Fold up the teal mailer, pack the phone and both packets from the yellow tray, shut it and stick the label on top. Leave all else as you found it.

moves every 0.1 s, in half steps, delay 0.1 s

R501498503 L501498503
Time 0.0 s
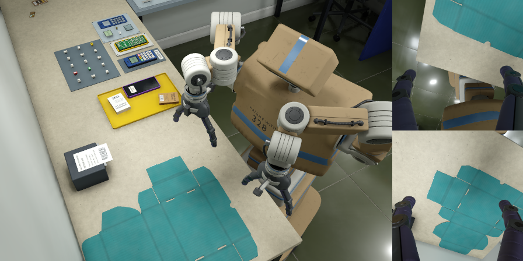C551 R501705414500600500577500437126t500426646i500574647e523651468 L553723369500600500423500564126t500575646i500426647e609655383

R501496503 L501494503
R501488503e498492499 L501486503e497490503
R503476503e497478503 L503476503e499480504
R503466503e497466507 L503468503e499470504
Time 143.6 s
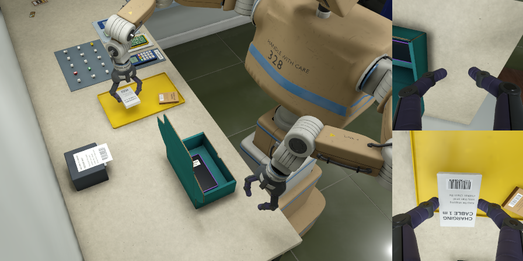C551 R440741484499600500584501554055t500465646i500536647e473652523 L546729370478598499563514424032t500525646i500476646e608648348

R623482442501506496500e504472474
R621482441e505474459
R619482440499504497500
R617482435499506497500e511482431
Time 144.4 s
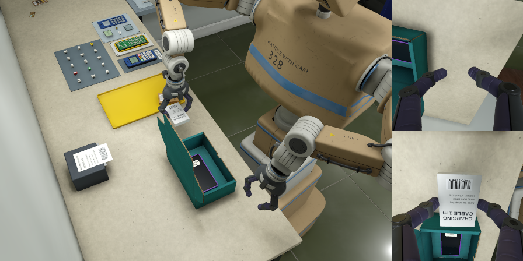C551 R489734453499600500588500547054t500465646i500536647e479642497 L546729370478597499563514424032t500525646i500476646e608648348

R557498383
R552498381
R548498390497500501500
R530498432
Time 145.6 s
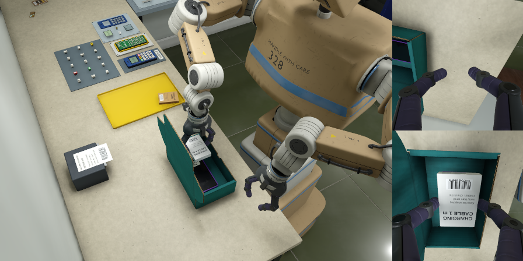C551 R503736421500600500589500545054t500465646i500536647e495646471 L546729369478597499563514424032t500525646i500476646e608648348

R493584502
R499550504
R500518504
hold
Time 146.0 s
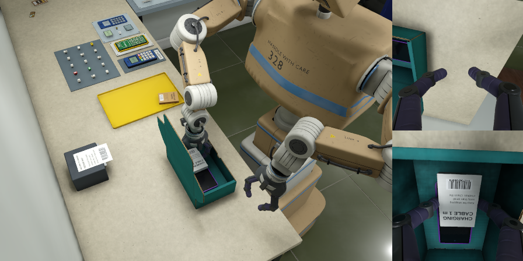C551 R501754421500600500589500546054t500465646i500536647e496658469 L546729369478597499563514424032t500525646i500476646e608648348

R501496503
hold
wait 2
R498498506
hold
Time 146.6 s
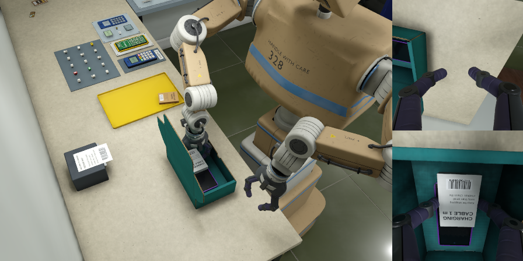C551 R501754421500600500589500545054t500465646i500536647e496658469 L546729369478597499563514424032t500525646i500476646e608648348

R499498504
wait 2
Rt500507499i500488498
Rt500503500i500495500
Rt500499500i500501500
Rt500497500i500503500
Rt500496500i500505500
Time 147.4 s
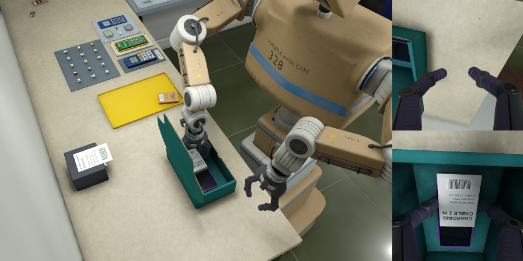C551 R501754421500600500589500545058t500463646i500538647e496658469 L546729369478597499563514424032t500525646i500476646e608648348

Rt500494500i500505500
Rt500496500i500502500
hold
R500492504
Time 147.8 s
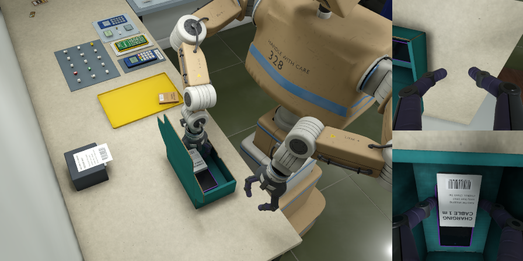C551 R501754421500600500589500545067t500458646i500542647e496658469 L546729369478597499563514424032t500525646i500476646e608648348

R502448505e499460504
R505398510
R496398544
R481426585501496498500
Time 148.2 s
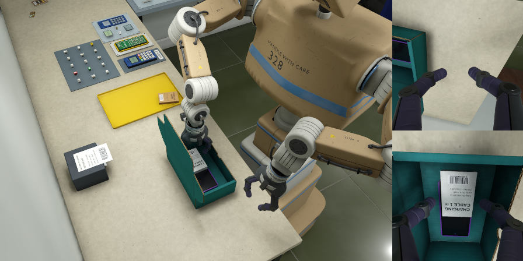C551 R501741422500600499589501546067t500458646i500542647e492646474 L546729369478597499563514424032t500525646i500476646e608648348

R464462612499480497500
R452486625496464494500
R448502630495446492500
R448508632493434489500
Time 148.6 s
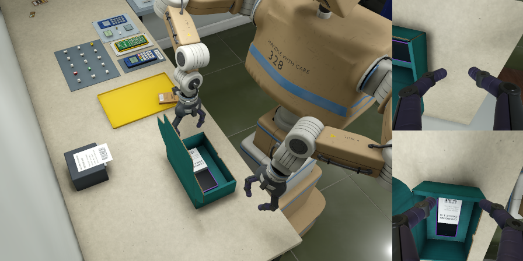C551 R493734446502600497579500561067t500458646i500542647e478642500 L546729369478597499563514424032t500525646i500476646e608648348

R451512629494430487500
R451514625497430486500e486504615
R451518623497428486500e497508599
R448518626497426486500e501524588
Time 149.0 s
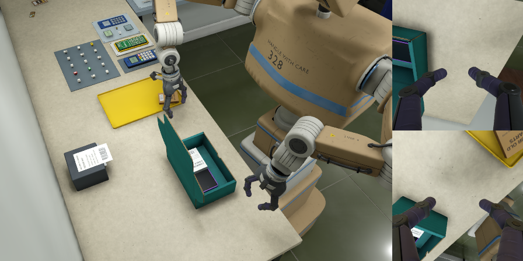C551 R483737470512599496545499589067t500458646i500542647e474643521 L546729370478597499563514424032t500525646i500476646e608648348

R451516625496428488500
R453516619496430488500
R472508575498454493500
R489500528501480498500
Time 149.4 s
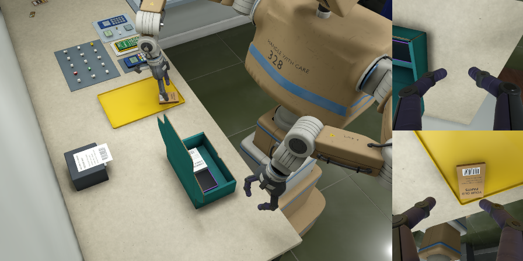C551 R473741496523597501494500600067t500458646i500542647e475647540 L546729370478597499563514424032t500525646i500476646e608648348

hold
hold
hold
hold
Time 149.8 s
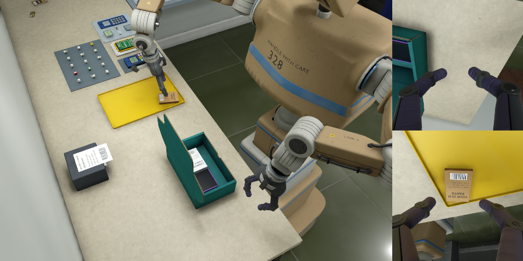C551 R471742500524597503485500599067t500458646i500542647e476647540 L546729370478597499563514424032t500525646i500476646e608648348

R504498500
R505498498
hold
R503496499
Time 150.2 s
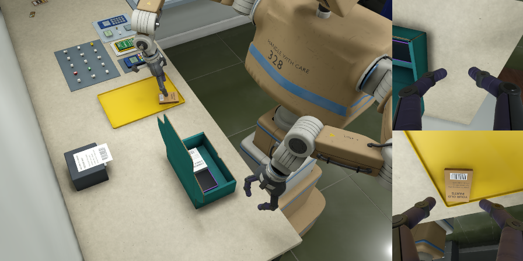C551 R471742500524597503485500599067t500458646i500542647e475647540 L546729370478598499563514424032t500525646i500476646e608648348

hold
hold
R506536502e494528493
R506572507500498500500e492556488
R506574507e492556488
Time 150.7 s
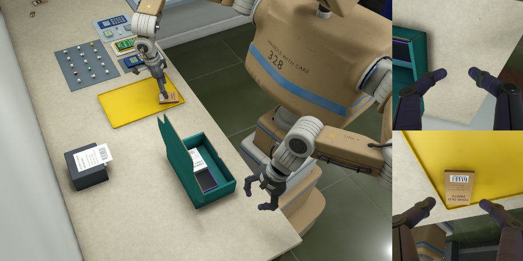C551 R472750500524597504484500599067t500458646i500542647e475653539 L546729370478597499563514424032t500525646i500476646e608649348

R503552503
R504528501
hold
hold
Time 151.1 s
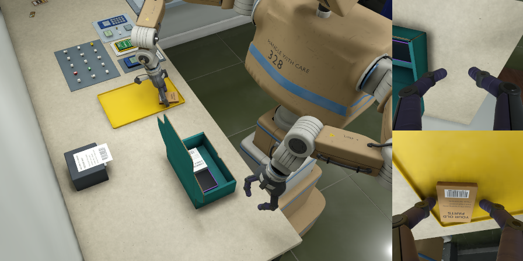C551 R472757501524597504484500599067t500458646i500542646e474658538 L546729370478597499563514424032t500525646i500476646e608648348

hold
Rt500505500i500495500
hold
Rt500505500
Rt500505500i500495500
Rt500505500
Rt500505500i500495501
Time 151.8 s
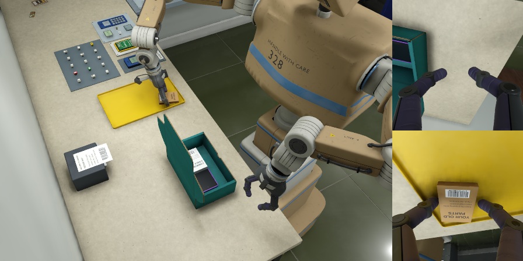C551 R472757500524597504484500599059t500463646i500539646e474658538 L546729370478597499563514424032t500525646i500476646e608648348

Rt500505500i500495501
Rt500505499i500495500
Rt500501500i500499500
Rt500503499i500494499
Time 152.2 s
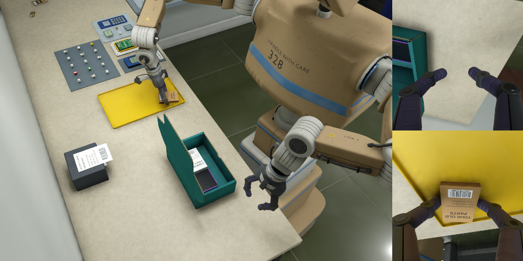C551 R472757500524597504484500599052t500468646i500537646e474658538 L546729370478597499563514424032t500525646i500476646e608648348

Rt500506499i500489499
Rt500509498i500485498
hold
Rt500509498i500485498
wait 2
R503464499
R505430491500504500500
R521422461500520500500
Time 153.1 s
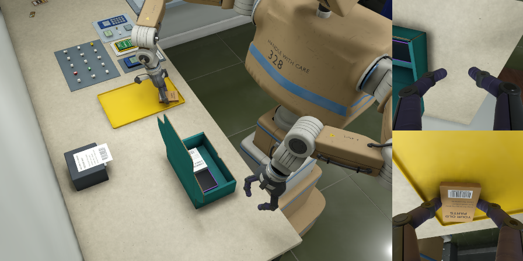C551 R472755500524597504484500599051t500469646i500536646e474657539 L546729370478598499563514424032t500525646i500476646e608648348

R535432425500538500500
R543450403500550500500
R549464393500556500500
R551470387501560498500
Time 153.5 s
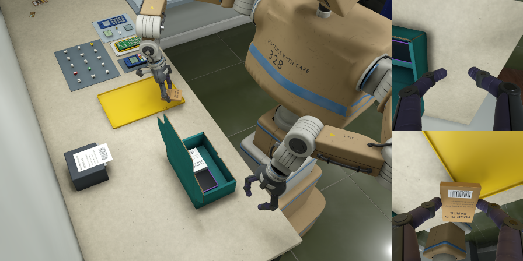C551 R479740484523597497514500599051t500468646i500536647e473651533 L546729370478598499563514424032t500525646i500476646e608648348

R551474389499560497500e497494428
R551478389498558499500
R552480385498560499500
R552486385500560500500
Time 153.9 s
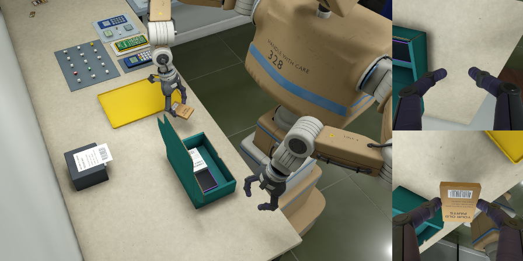C551 R487736462521597489549500587051t500468646i500536647e473650522 L546729370478598499563514424032t500525646i500476646e608648348

R551492389500558500500
R551496387497552501500
R551496387497544501500
R551496387498532499500
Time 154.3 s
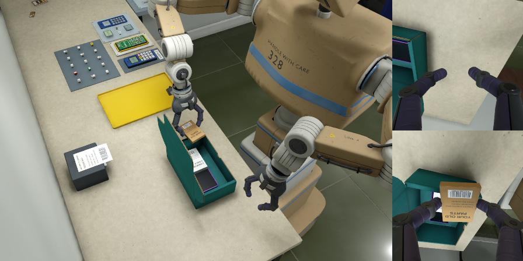C551 R498734437514597481580500560051t500468646i500536647e476652501 L546729369478598499563514424032t500525646i500476646e608648348

R550498386498520499500e560498392
R548498390
R544496395
R529494436
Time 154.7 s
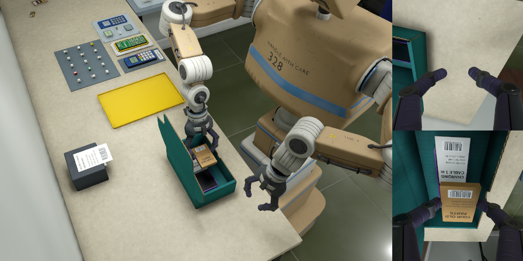C551 R510735409512597479589499546051t500468646i500536647e493652473 L546729369478597499563514424032t500525646i500476646e608649348

hold
hold
hold
hold
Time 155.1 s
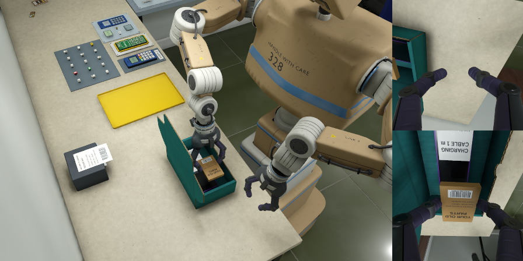C551 R512734403511597479589500546051t500468646i500536647e495653470 L546729369478597499563514424032t500525646i500476646e608649348

hold
hold
R498498506
R498498506500502500500
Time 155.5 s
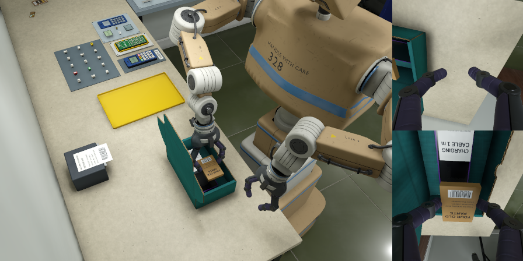C551 R512734403511597478589500546051t500468646i500536647e495653470 L546729369478597499563514424032t500525646i500476646e608649348

hold
hold
R496532499
R491568495500498500500
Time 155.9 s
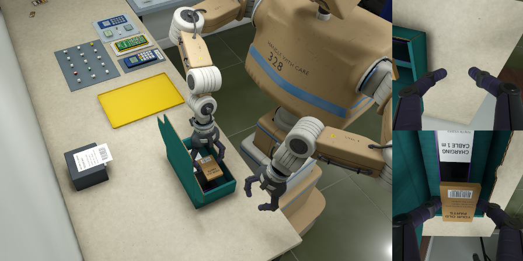C551 R512735403511597478589500545051t500468646i500536647e495654470 L546729369478597499563514424032t500525646i500476646e608649348

R493580497
R496574500
R499554502
R500532504
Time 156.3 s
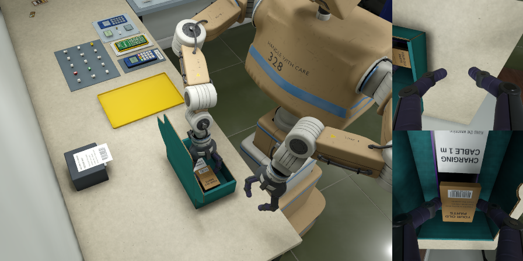C551 R510752402512597479589499546051t500468646i500536647e497665468 L546729369478597499563514424032t500525646i500476646e608649348

R500514504
hold
hold
Rt500504499i500493499
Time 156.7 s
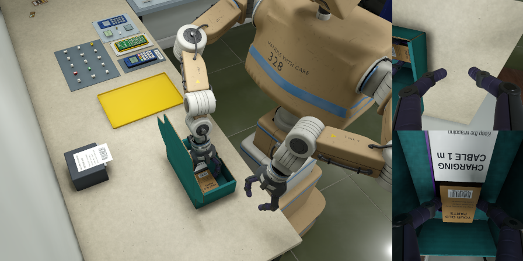C551 R510755402511597479589500546051t500469646i500536646e497666468 L546729369478597499563514424032t500525646i500476646e608649348

Rt500499500i500499500
Rt500498500i500502500
Rt500496500i500504500
Rt500496500i500504500
hold
Rt500496500i500500501
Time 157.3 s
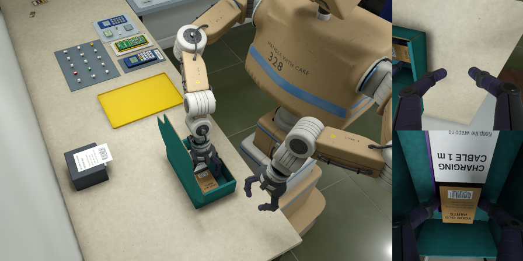C551 R510755402511597479589500546060t500464646i500540647e497666468 L546729369478597499563514424032t500525646i500476646e608649348

Ri500499500
R501480503 L497492503497516501500e499490502
R501450503 L490486503497542503500e503478503
R502428505 L487482501494562504500e503478503
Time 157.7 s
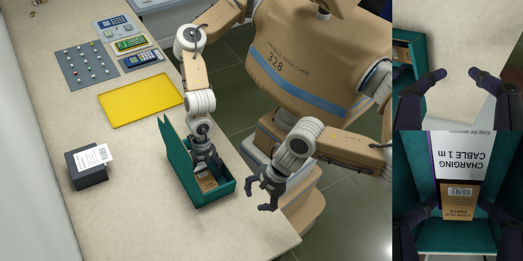C551 R511751402511597479589500546062t500461646i500539647e497663468 L545728369477597501552513416032t500525646i500476646e609646349

R505418508 L487480501493570506500
R504424517500498500500 L487480501493570506500
R498430529500494500500 L486480503494570504500
R487438544500490500500 L484480503492570503500
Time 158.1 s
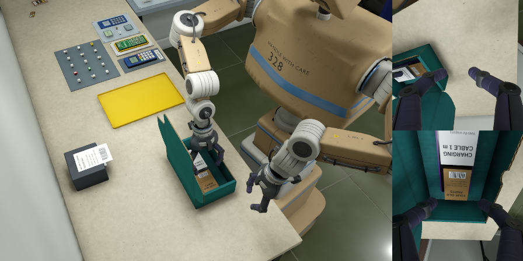C551 R511735405511597478588501548062t500461646i500539647e493653472 L542724369476597509503510401032t500525646i500476646e609644349

R477446555501486498500 L484480503492570505500
R473452560501484498500 L484480503493572506500
R473456560501482498500 L485480501493570506500
R474456558499482497500 L486480503493568506500
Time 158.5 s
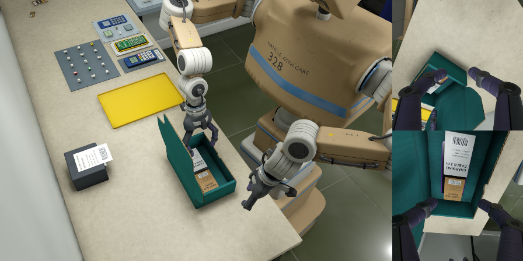C551 R506726415513597479583500556062t500461646i500539647e487648480 L539721369479596516458506409032t500525646i500476646e607642351

R471456560498484499500 L486480503493570506500
R478464547500488500500e484476541 L489484502494554504500
R491480524e495484518 L495492502495528502500
R500494506e503494499
